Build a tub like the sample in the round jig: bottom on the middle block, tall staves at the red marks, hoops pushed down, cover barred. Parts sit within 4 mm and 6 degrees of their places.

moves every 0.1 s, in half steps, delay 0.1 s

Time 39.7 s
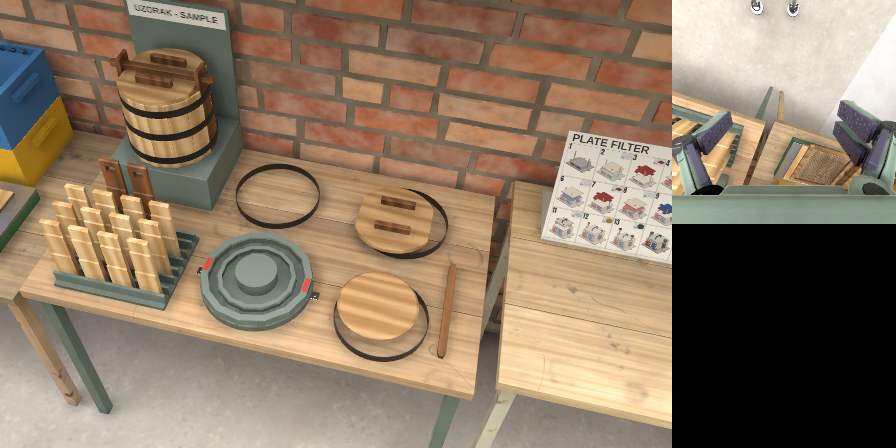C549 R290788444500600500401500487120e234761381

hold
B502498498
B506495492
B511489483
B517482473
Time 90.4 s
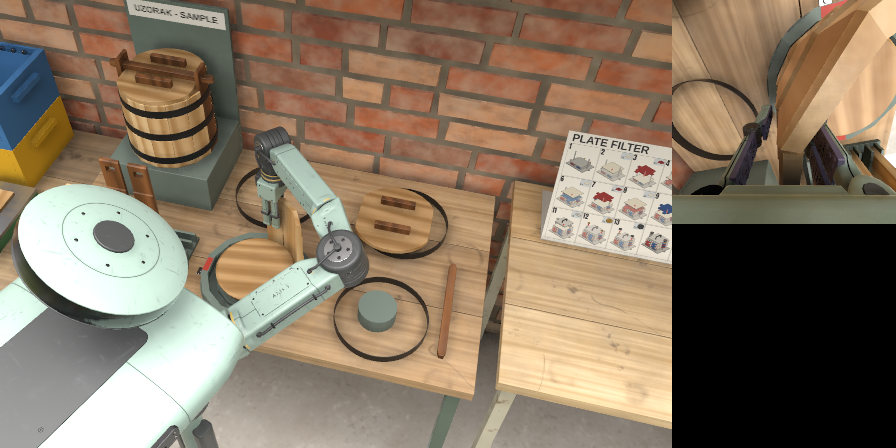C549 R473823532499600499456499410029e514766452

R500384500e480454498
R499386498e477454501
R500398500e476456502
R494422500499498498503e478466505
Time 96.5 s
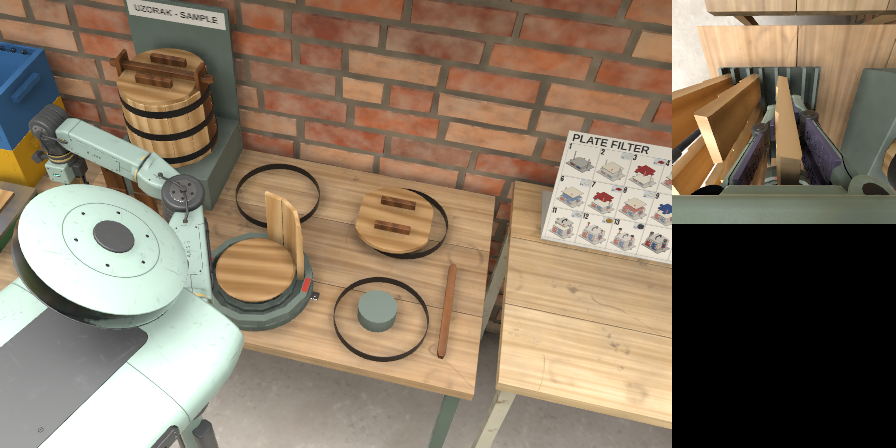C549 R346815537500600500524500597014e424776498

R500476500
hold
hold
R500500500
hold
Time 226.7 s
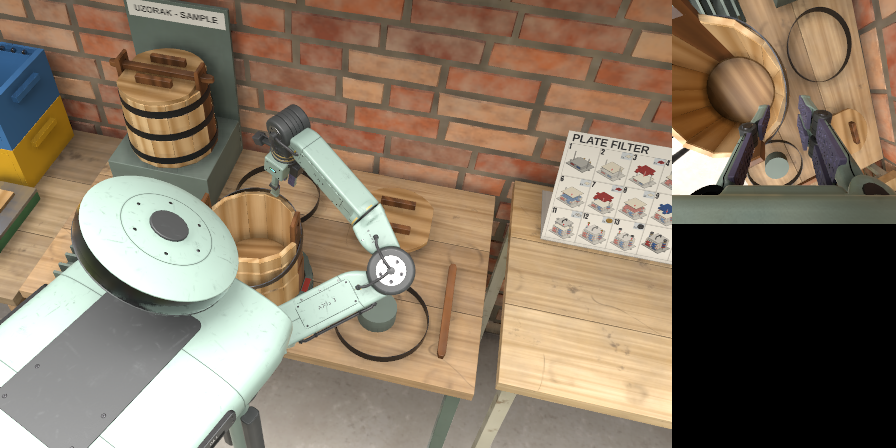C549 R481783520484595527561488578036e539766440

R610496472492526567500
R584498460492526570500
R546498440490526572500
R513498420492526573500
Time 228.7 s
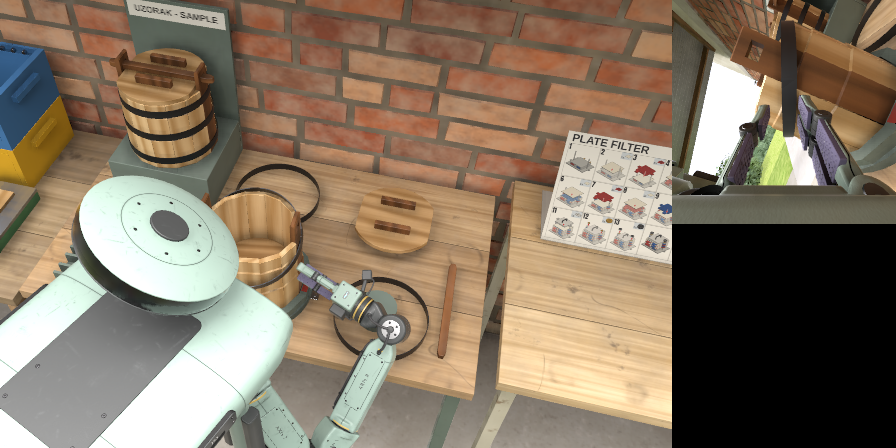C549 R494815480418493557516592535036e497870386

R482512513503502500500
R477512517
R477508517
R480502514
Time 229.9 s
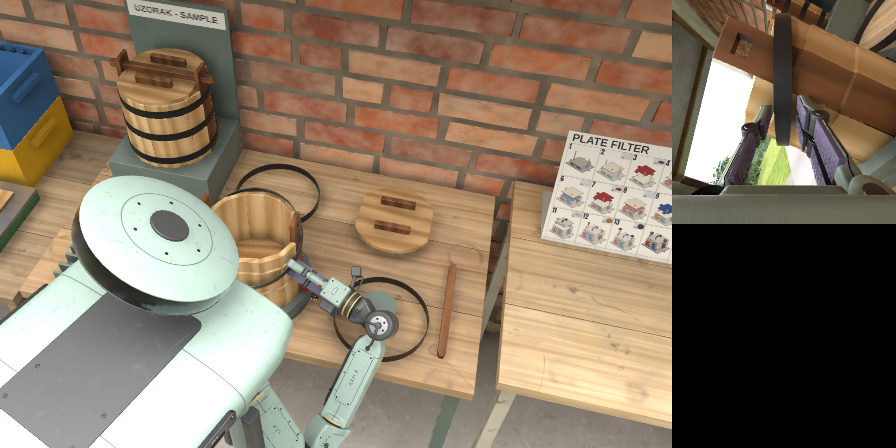C549 R488817484419492558517592536029e493873388

hold
hold
R500500500
R502492499495500504500
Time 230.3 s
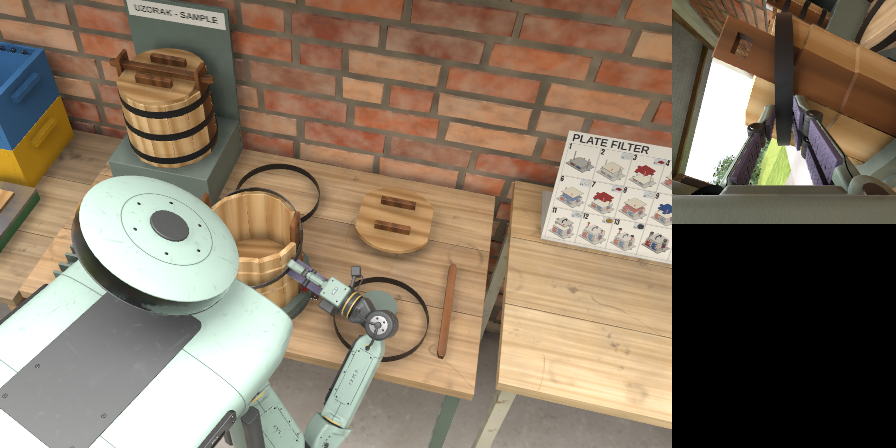C549 R488817484419492558517592537022e493873389

R502482499491498508500
R500472497488496510500
R500470497488494513500
R502464499483494514500
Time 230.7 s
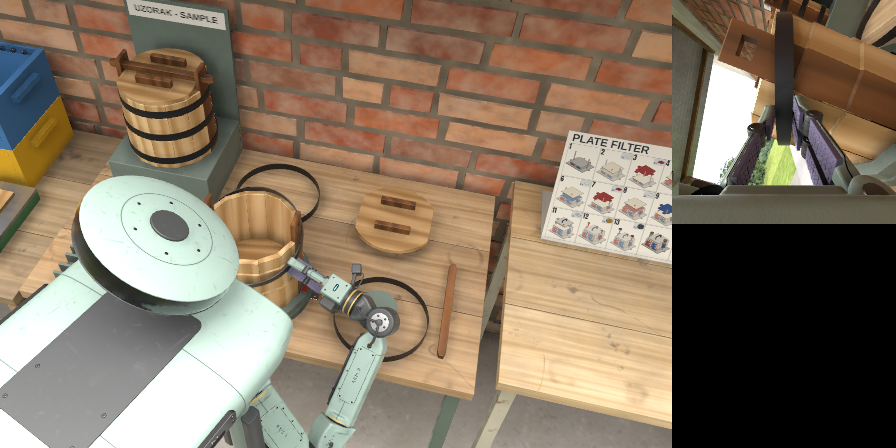C549 R488814484418493557513594531022e497870387

R503460500479494515500
R503458500476496515500
R503460500476496515500
R503462500478496514500
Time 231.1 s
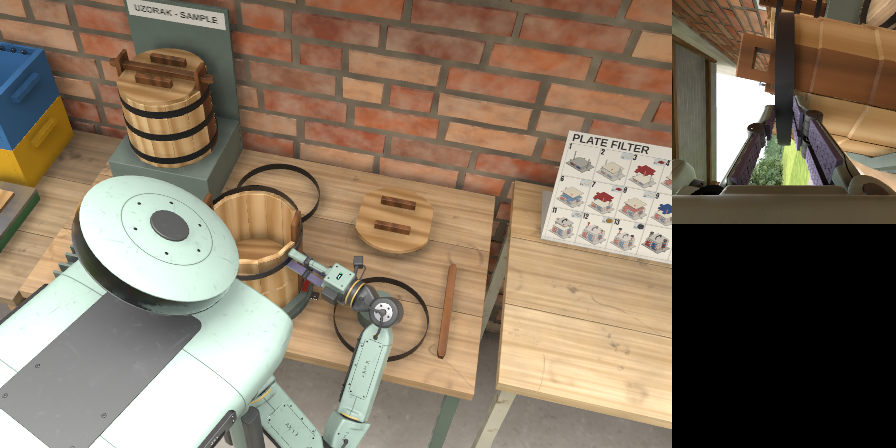C549 R489807484416494555504599516022e507863385

R501462502482496513500
R501464502489498509500
R501466502
R502478499
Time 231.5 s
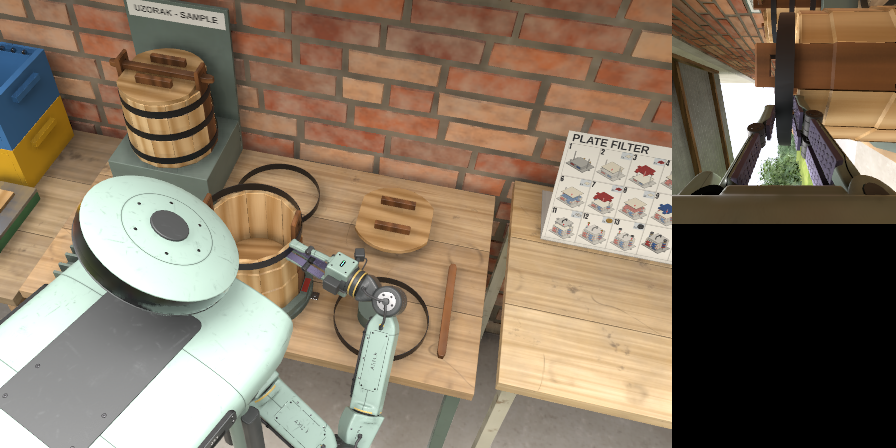C549 R489799484415496553497600502022e516855383

R502490499
hold
hold
R500498500503500503500
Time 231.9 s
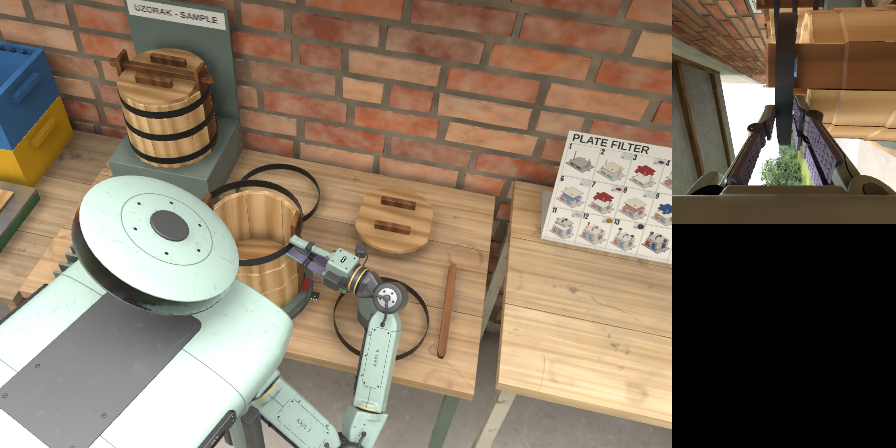C549 R489796484415496553497600502022e517853383

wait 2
R500500500
hold
R496498501501510504500
R491498502500520503500
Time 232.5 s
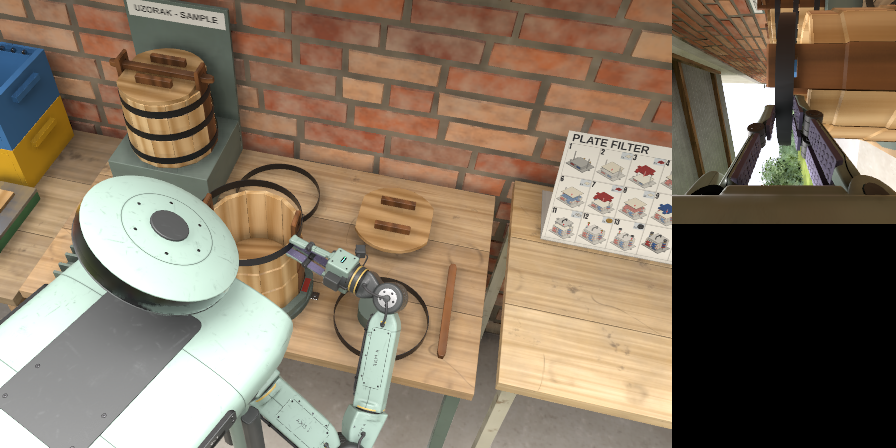C549 R489796484415495553496600503022e517854383

R492512499496516495500
R494528500494506490500
R498540501492500491500
R498540501496500495500
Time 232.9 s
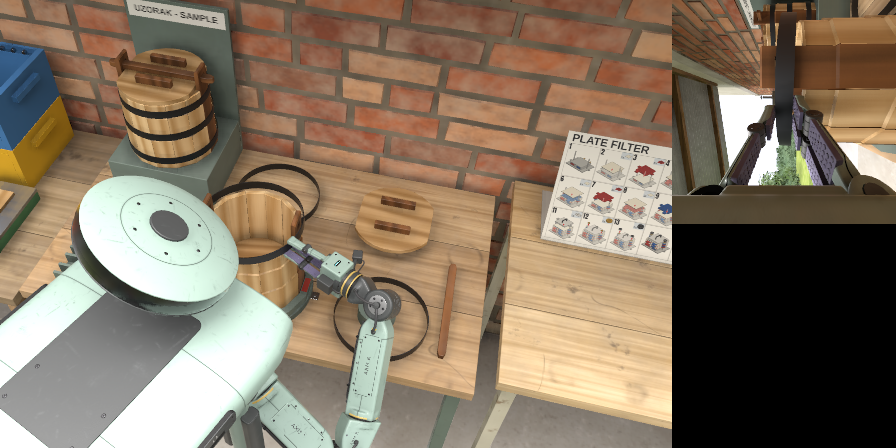C549 R488799484421500561500600500022e514854379

R500542500
R500540500
R500544500501502502500
R499546498503502503500
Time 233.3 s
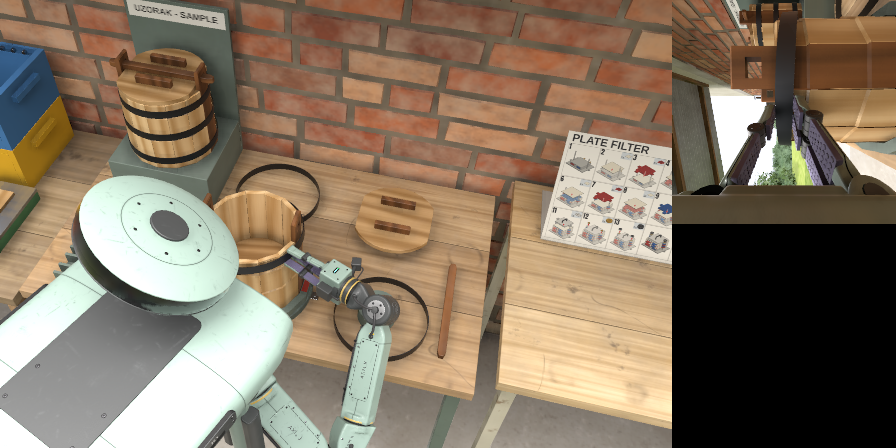C549 R488808484421504561503600498022e509857378

R500546500
R500544500503500503500
R502544499503500503500
R502542499504500505500
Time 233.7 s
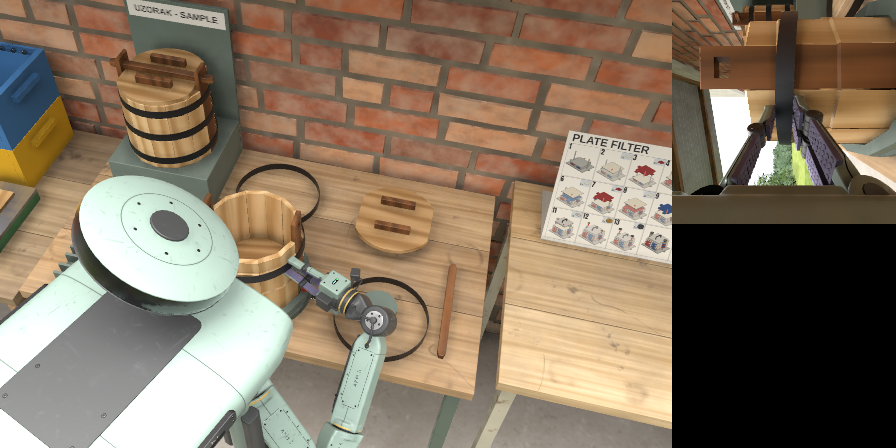C549 R488817484422502562502600498022e501863377

R500542500504500505500
R500544500
R500548500
R500554500500500500500
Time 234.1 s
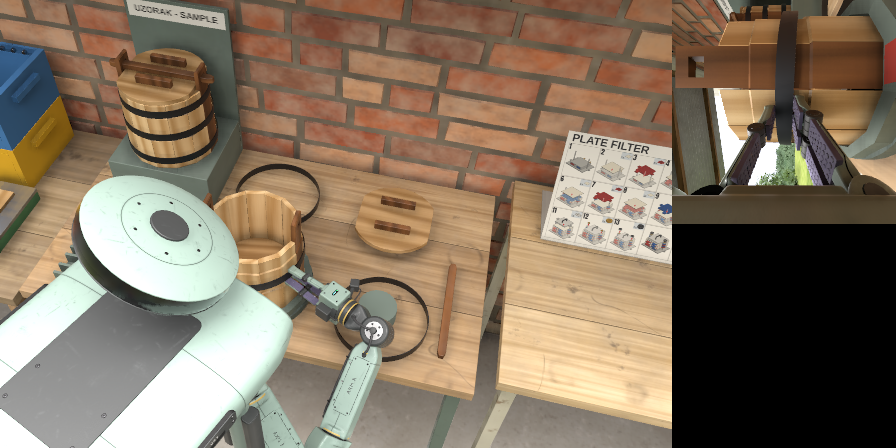C549 R488826484422498562498600501022e493868377

R500558500
R500556500e472510498
R500550500e477508498
R500546500e482506497
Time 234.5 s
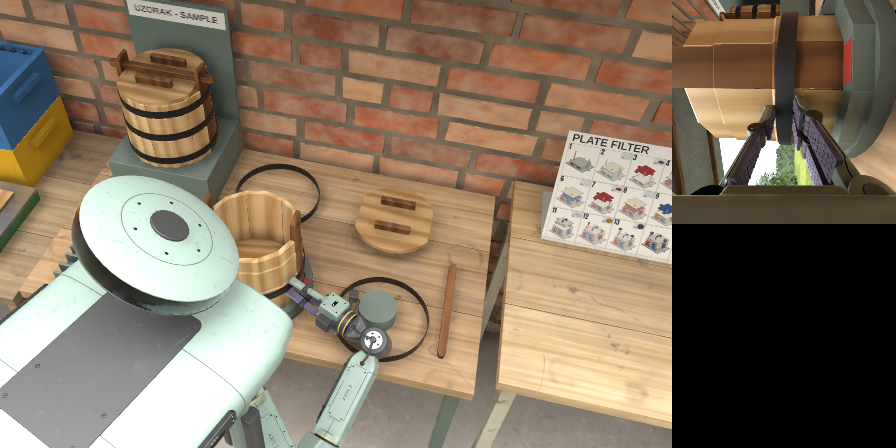C549 R488838484422499562499600501022e488870376

R500536500497502497500e489500493
R500526500495502494510e496498495
R500514500495502494506
R500506500
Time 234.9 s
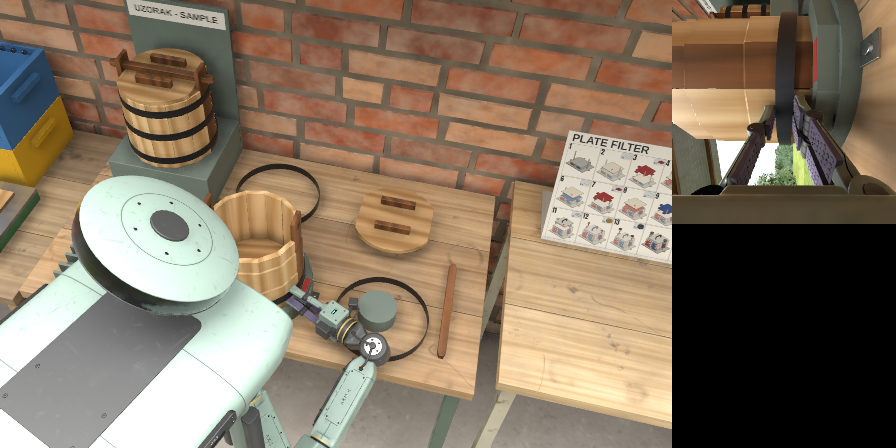C549 R488846484422501562501600499024e485870375

hold
R502500499
R509500492
R515494487
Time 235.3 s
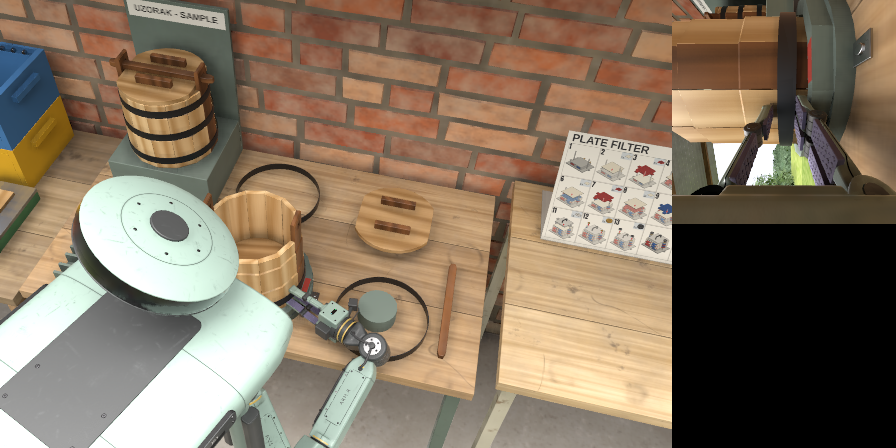C549 R488846484422503563502600498028e486870375

R518472487
R513452491
R505448496e520494504
R498460501e512498508
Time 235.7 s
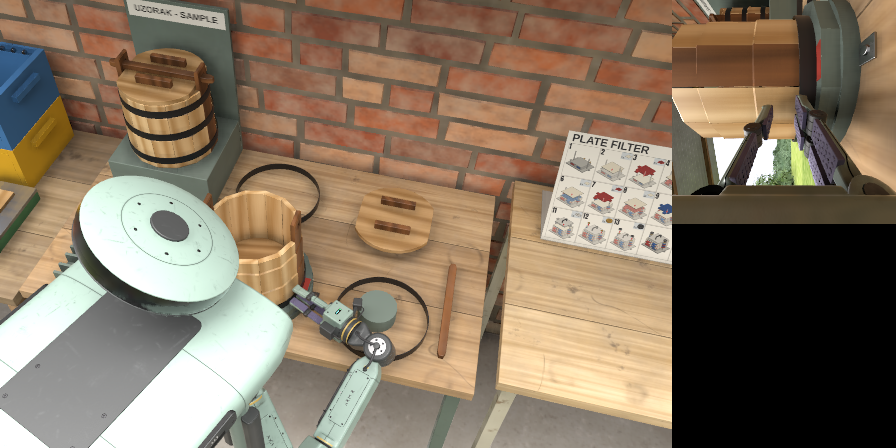C549 R491841482422503563502600498028e488868374

R489480509501500502500
R482500516503500503500
R484518511
R494526505
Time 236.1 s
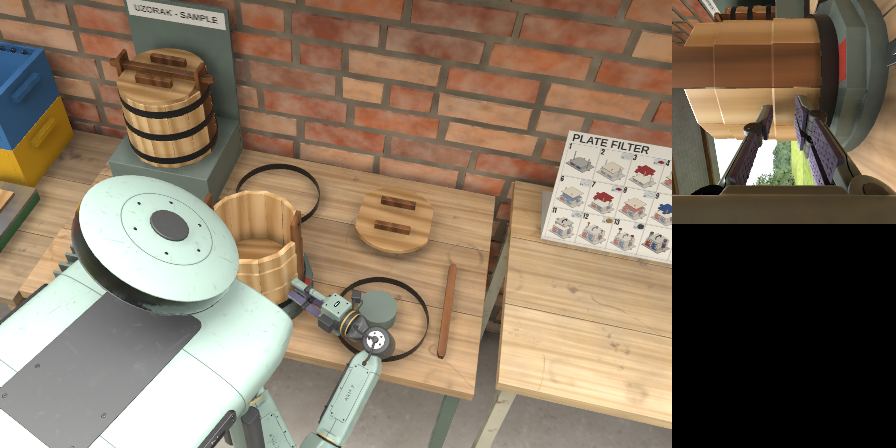C549 R489837483422502562502600498028e489868375

R500528500
R500522500
hold
R502504499500500500500
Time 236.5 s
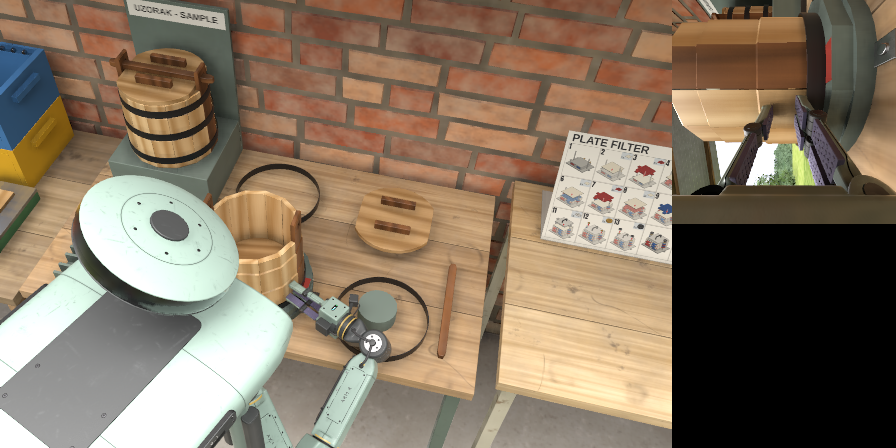C549 R488841484422501563501600499027e487869375

R508496493
R514488488
R518484487e508498501
R515486490500500500485
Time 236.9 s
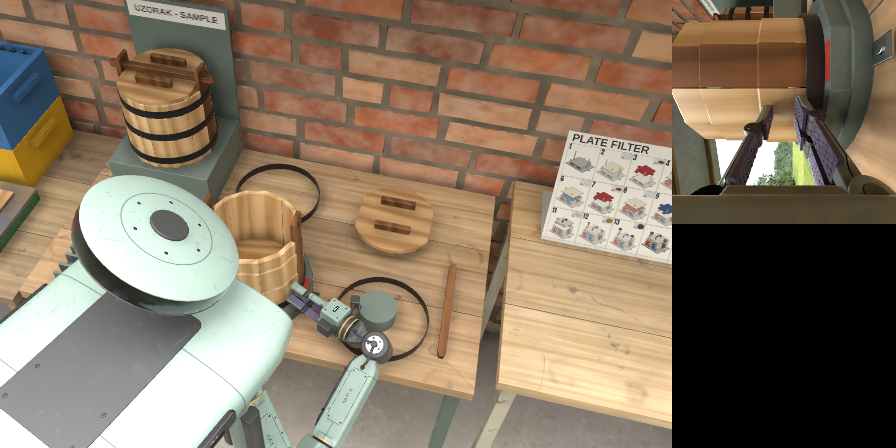C549 R489841483422501563501600499028e487869374

R526482491499496498500
R539478493497492497500
R544486515492482491500
R541498539487472485500e633434539
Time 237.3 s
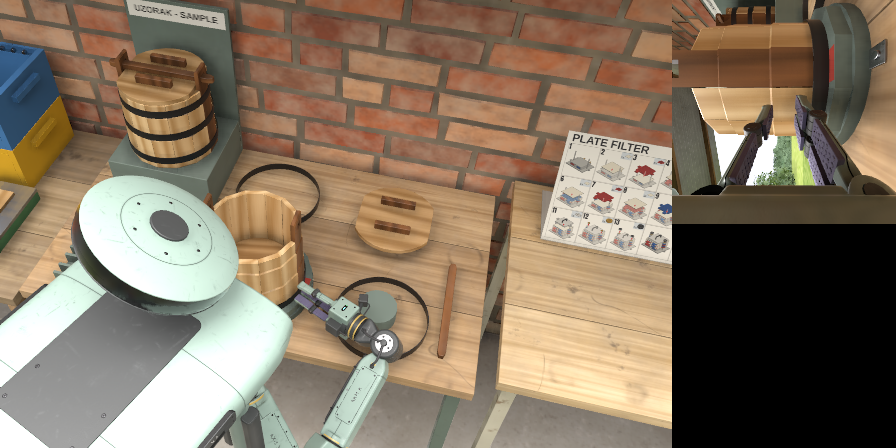C549 R495837481421503561502600498028e493867375

R536502554484468482500e651404547
R539504561483466477500e653380561
R548506575479464473500e646370599
R554508585477464467500
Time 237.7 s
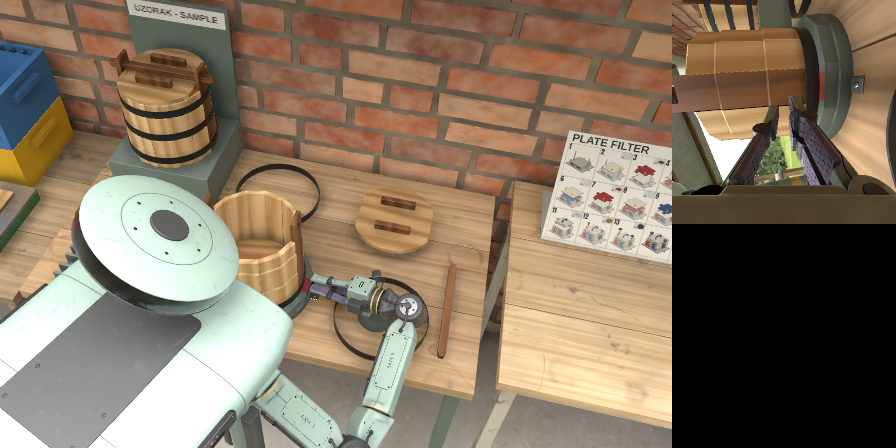C549 R503837490410519540516598489013e522849385

R561510598473464460500
R561512605471466451500
R552512616469470442500
R536512625470478434500
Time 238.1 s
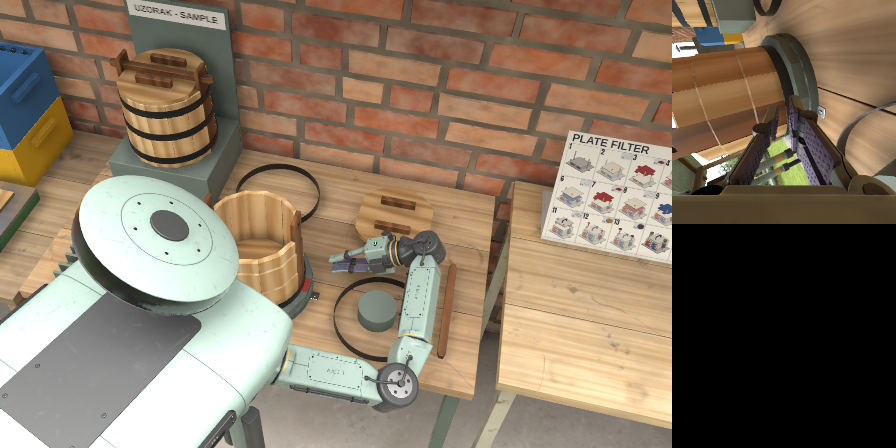C549 R515839509412547511545587480013e543823416

R505512622475488431500
R478510622481496429500
R454512618490506433500
R442512613495514436500
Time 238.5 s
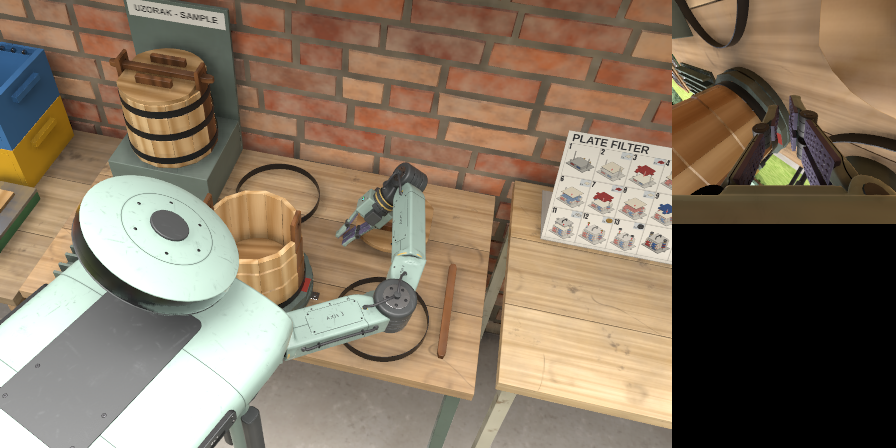C549 R517840534442581490580554474013e541799451

R433512613500520439500
R432510611505526441500
R437512604510530447500
R448518590513530454500
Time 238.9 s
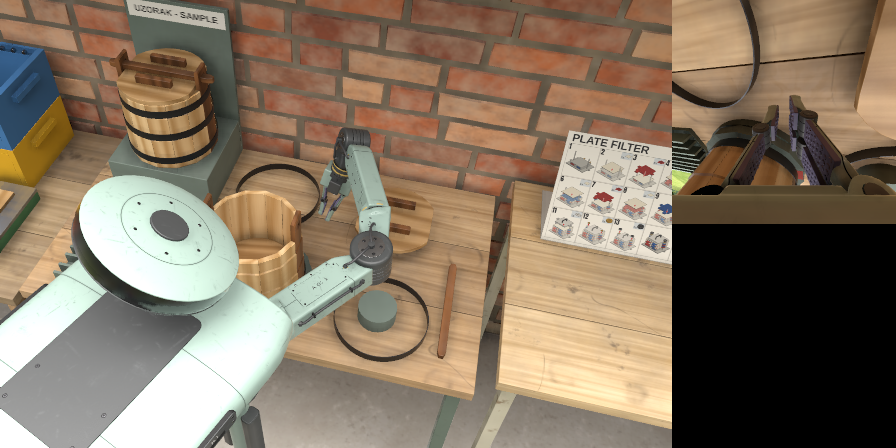C549 R504842557479597492591517462013e528787472

R465532561512522471500
R483542533507512486500
R501536510
hold
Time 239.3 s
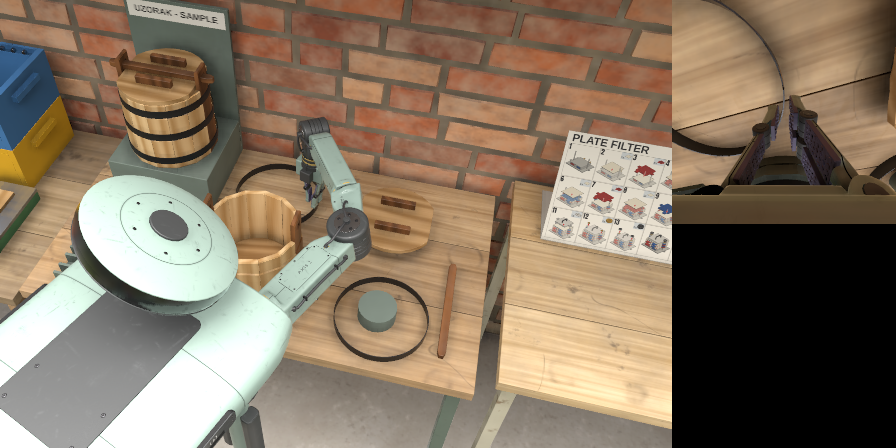C549 R496847570499600500586501450013e518784483

R502504499
hold
hold
hold
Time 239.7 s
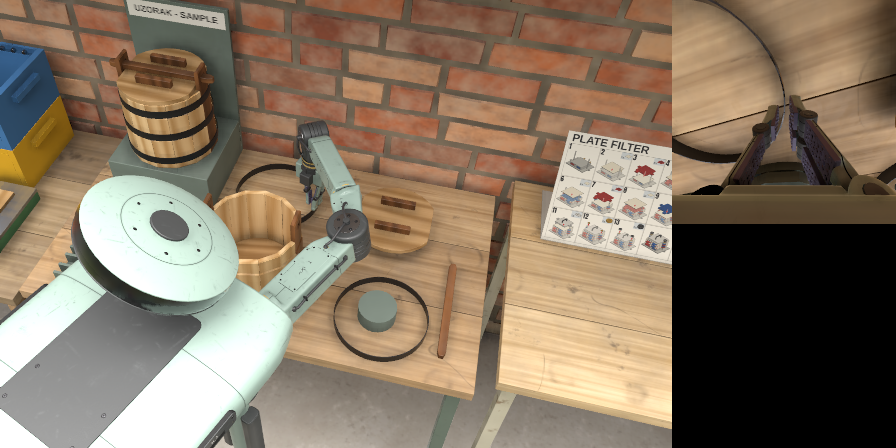C549 R496849571499600500586501449013e518785483

hold
R502516499
R503530500
R503540500
R503538500
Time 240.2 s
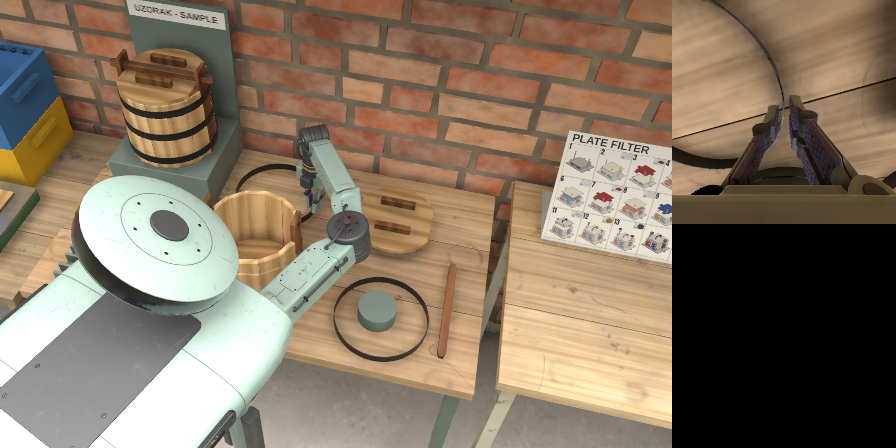C549 R496853570499600500586501449013e518786483

R500534500
R500528500
hold
hold
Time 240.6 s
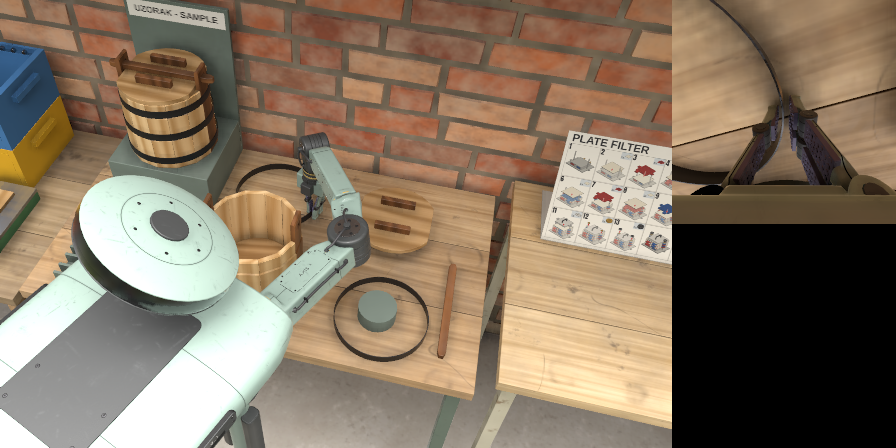C549 R496860570499600500586500449013e518790483

hold
R500502500500500500487
hold
hold
hold
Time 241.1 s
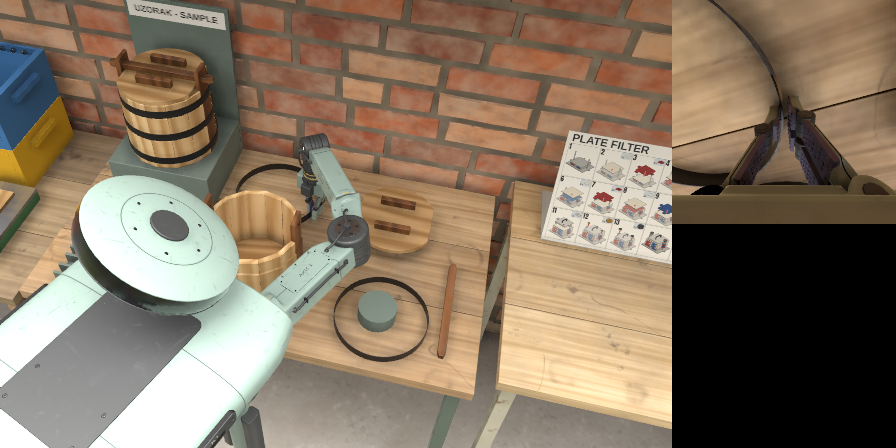C549 R496860570500600500586500449006e519790483

hold
hold
R500490500
R500474500
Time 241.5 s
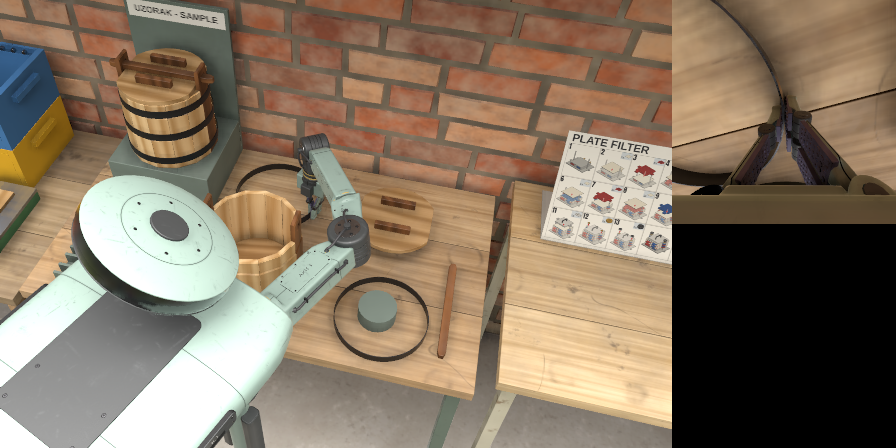C549 R496860570499600500586501449003e518790483

R500456500501500502500
R498444501
R500442500502500506500
R500448500
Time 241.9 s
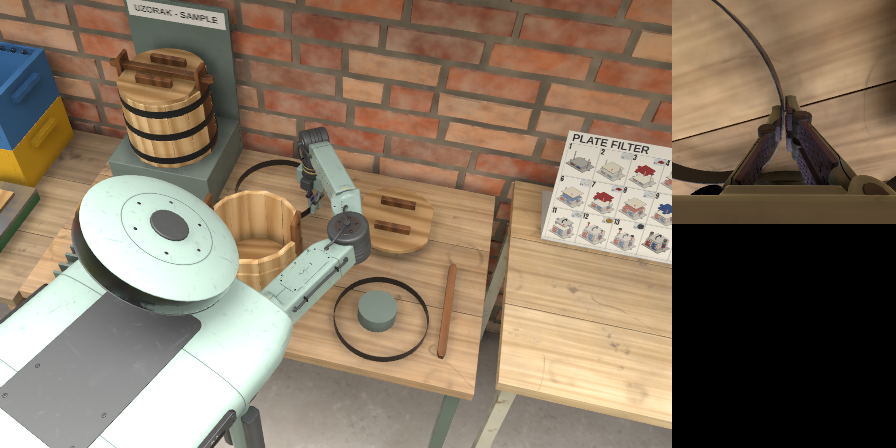C549 R496853570500600500586500450003e518786483

R502466499
R500484500
R500494500
R500496500503500503500
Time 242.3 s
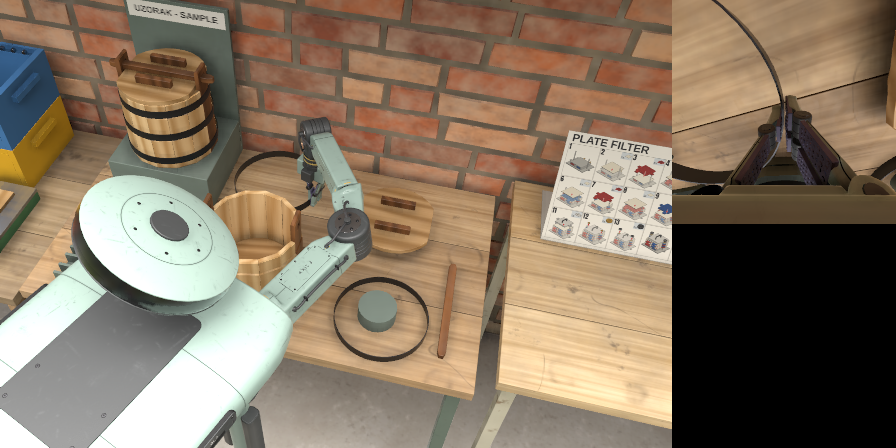C549 R496846570498600500586502449003e519783482

hold
hold
hold
R502476506501492502500
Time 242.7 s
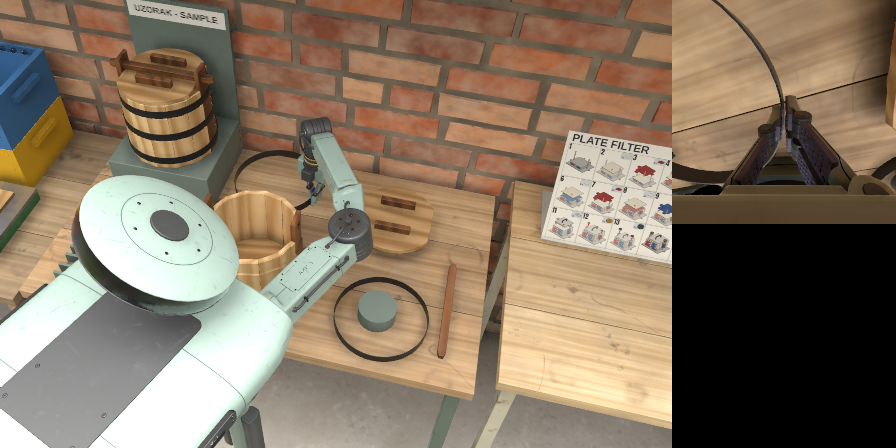C549 R497845570498600501586502449003e519783482

R509448511501480502500
R511414516503468503500
R513396521503462503500
R512382526501458502500
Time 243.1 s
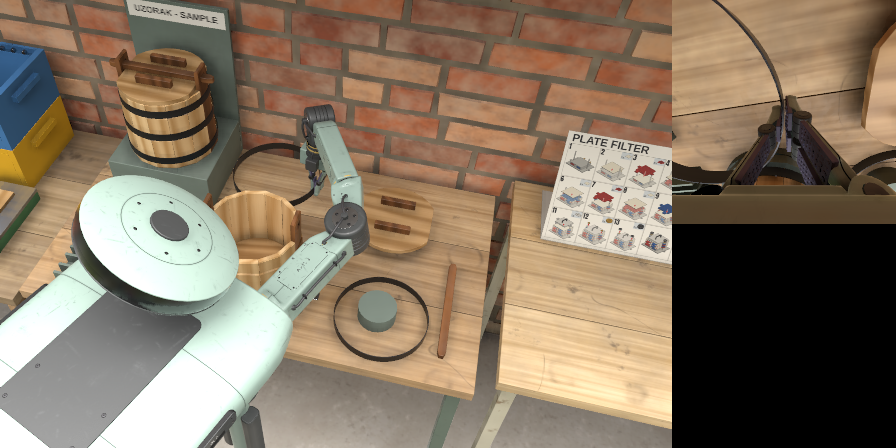C549 R498833573497600501593503464003e517780483

R509382526501456502500
R503380521501454502500
R499384514501452502500
R493390501501452502500
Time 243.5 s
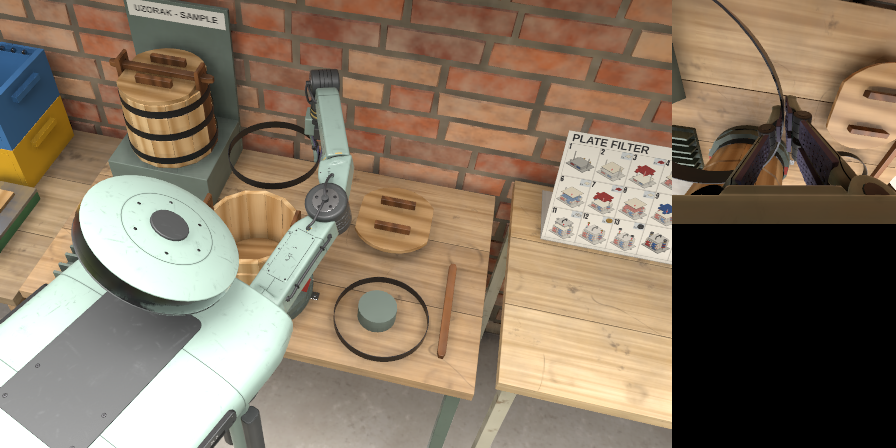C549 R500810577496600500600504495003e506770489

R488398486500452500500
R482412470502454499500
R476422460501454502500
R470436447500454503500
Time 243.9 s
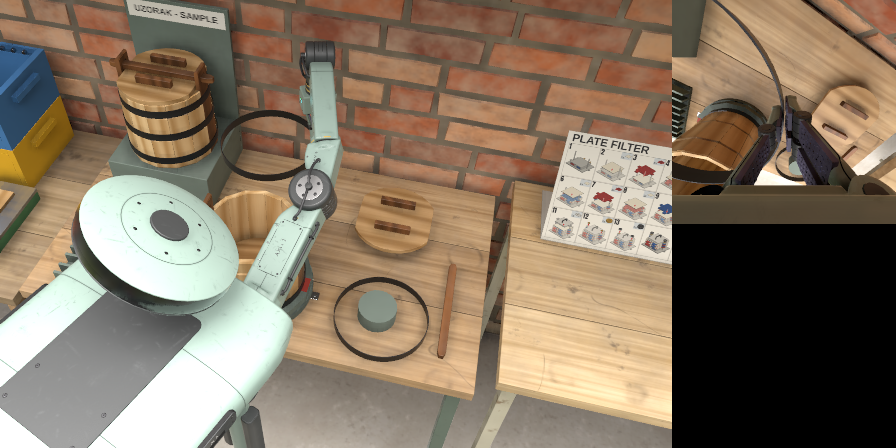C549 R497790574498600500595502530003e498761490

R465450438498454501500
R460468429498452501500
R459484422498454504500
R455496417498454504500
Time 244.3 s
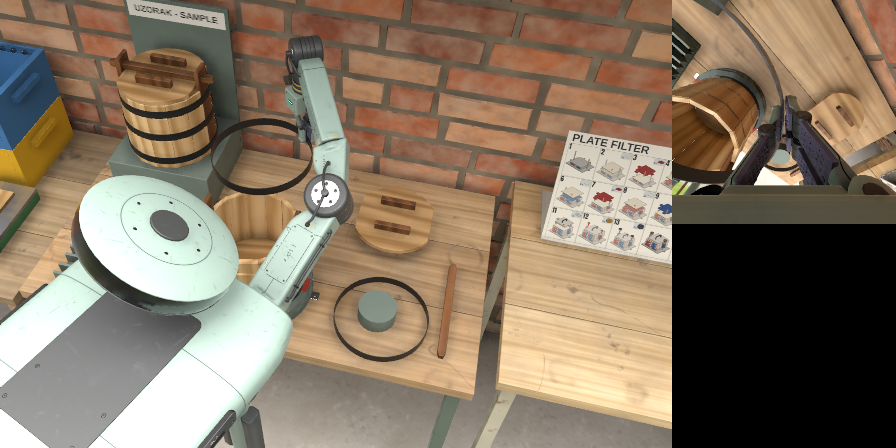C549 R490781561498600500580501560003e506755481

R451500413497454503500
R447500411497456503500
R449500412495458504500
R457502429495466504500
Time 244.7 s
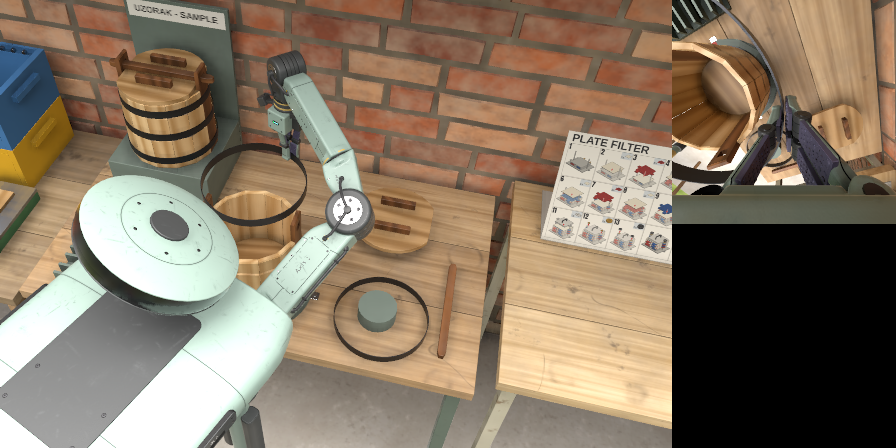C549 R480781544499600500557500582003e517754470

R469502448494476502500
R482502470496488501500
R492500488497496503500
hold
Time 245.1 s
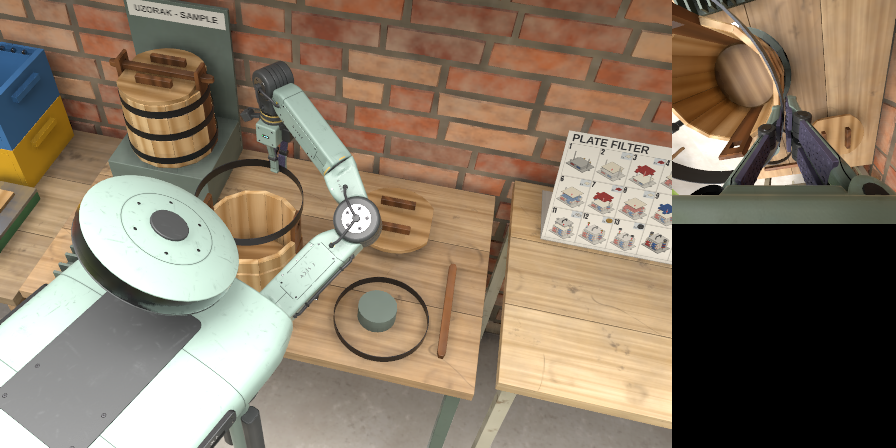C549 R474781534499600499544501590003e521754466

R500500500496500501500
hold
R500498500
hold
